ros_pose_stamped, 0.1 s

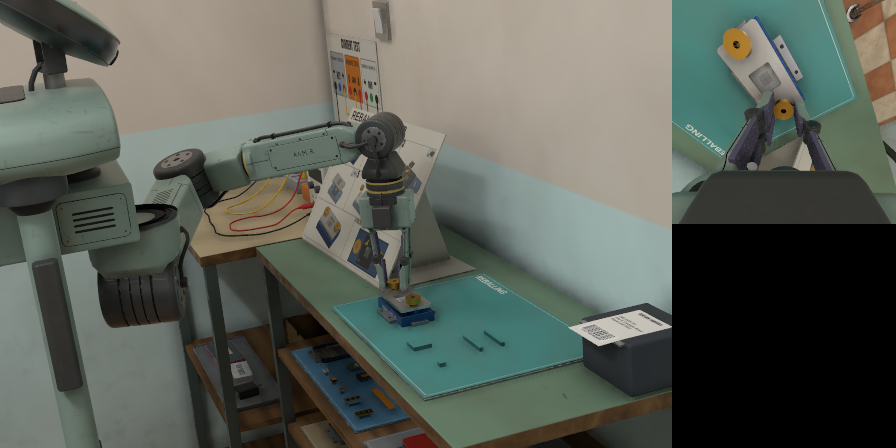R 654 136 59, 0 0 -100, -85 53 0, 24. Camera 111 -1446 638, 26 92 -27, 95 -30 -11
pose: {position: {x: 0.6544, y: 0.1356, z: 0.0589}, orientation: {x: 0.483, y: -0.876, z: 0.001, w: 0.002}}
gripper: {position: 0.0244}

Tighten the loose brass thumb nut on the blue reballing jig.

pose: {position: {x: 0.6551, y: 0.1361, z: 0.0590}, orientation: {x: 0.240, y: -0.971, z: -0.001, w: -0.002}}
gripper: {position: 0.0205}
